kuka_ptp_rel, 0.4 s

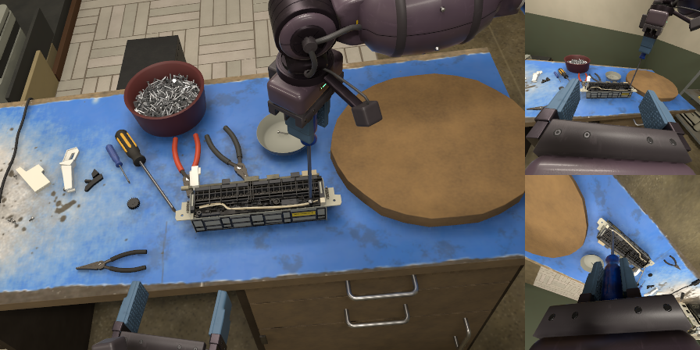R joints 82 65 -67 97 -91 87 -135, 652 -249 261, 1 0 -100, -9 100 0, 24. L joints 36 40 -36 112 -119 14 -13, 610 37 236, 55 -84 -1, -84 -55 0, 94. Torso joints 216. Camera 329 103 801, 47 -37 -80, -73 -67 -11

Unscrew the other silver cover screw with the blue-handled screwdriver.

R: PTP_REL {A1 -0.32, A2 -0.75, A3 0.67, A4 -0.44, A5 -0.41, A6 0.89, A7 46.77}
R: GRIP(0.0)
L: PTP_REL {A1 0.00, A2 0.03, A3 -0.06, A4 -0.04, A5 0.07, A6 -0.08, A7 -0.04}
